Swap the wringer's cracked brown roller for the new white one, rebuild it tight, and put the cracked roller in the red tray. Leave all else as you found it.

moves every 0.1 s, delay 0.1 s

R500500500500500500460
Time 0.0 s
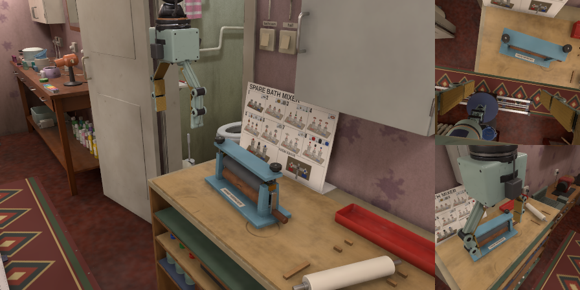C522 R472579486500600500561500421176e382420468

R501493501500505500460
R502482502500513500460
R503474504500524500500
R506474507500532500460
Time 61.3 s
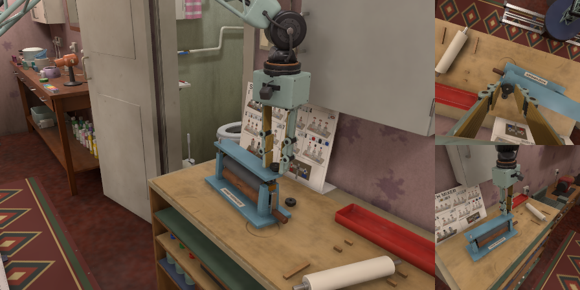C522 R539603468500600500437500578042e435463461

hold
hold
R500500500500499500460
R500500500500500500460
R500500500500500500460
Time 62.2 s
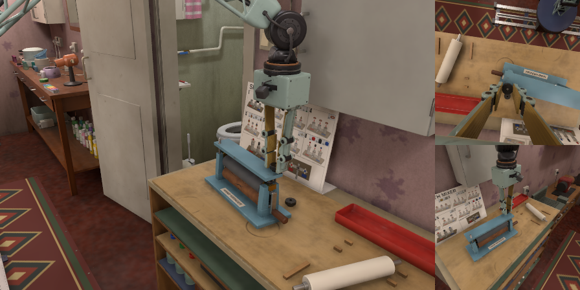C522 R540603468500600500441500580030e435463461

R500500500500485500500
R500500500500469500500
R500500501500461500500
R500500501500459500500
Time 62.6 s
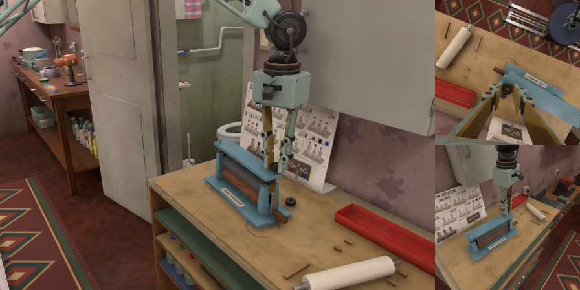C522 R539603468500600500415500552030e435463461

R500500501500459500500
R500500500500460500500
R500500501500460500500
R500500501500459500500
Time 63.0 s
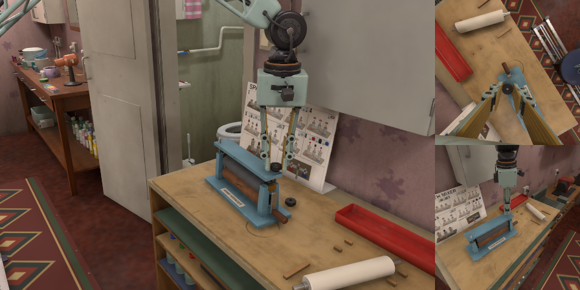C522 R539603468500600500400500494030e435463461

R500500501500460500500
R500500500500460500500
R501500501500459500500
R501500501500459500500
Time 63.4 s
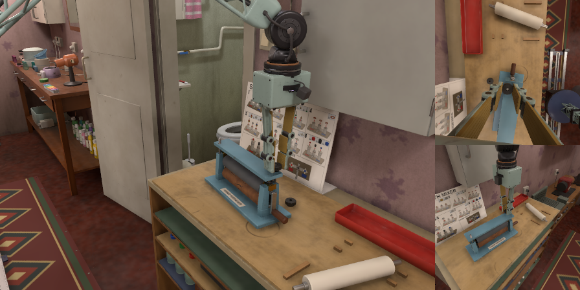C522 R539603468500600500421500438030e435463461

R501500501500460500500
R501500501500460500500
R501500501500459500500
R501500501500459499500
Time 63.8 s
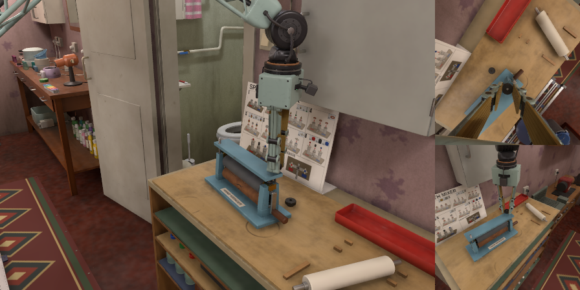C522 R539603468500600500471500404030e435464461

R501500501500460499500
R501500501500460500500
R501500501500459500500
R501500501500459499500
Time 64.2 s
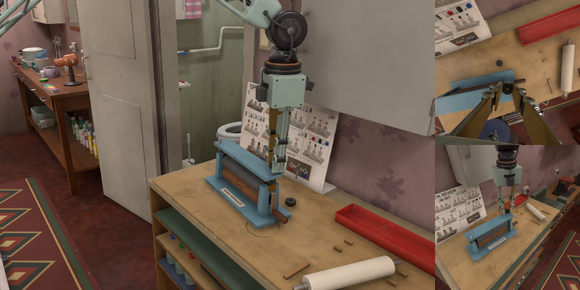C522 R539603468499600500523500403030e435463461

R501500501500459499500
R501500501500460500500
R501500501500460500500
R501499501500460499500
